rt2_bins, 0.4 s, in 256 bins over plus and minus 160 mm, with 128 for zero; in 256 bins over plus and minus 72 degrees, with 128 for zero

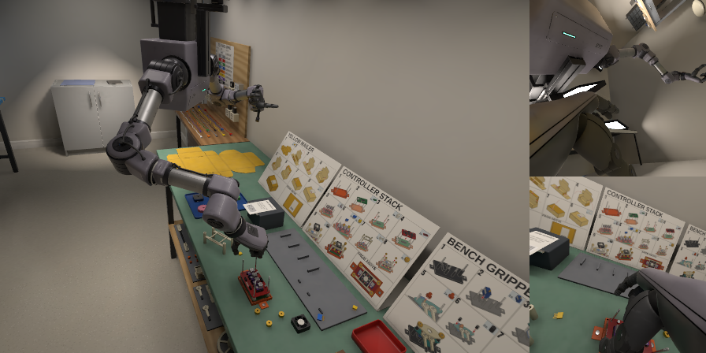R 424 -529 102, -11 22 -97, 93 36 -2, 48, tips 15 4 123, 25 91 126, 5 43 74, -11 40 66, -27 38 60. L 359 107 416, 74 -64 18, 66 65 -39, 96, tips 15 12 123, 26 -105 124, 5 -106 125, -16 -106 122, -40 -102 103. Base. Camera 535 -1269 727, -10 89 -44, 99 15 7

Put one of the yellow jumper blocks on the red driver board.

0 107 169 124 125 125 147 186 128 139 120 126 117 115 128 128 128 128 128 128 128 128 128 128 128 128 128 128 128 0 128 128 128 128 128 128 128 128 128 128 128 128 128 128 128 128 128 128
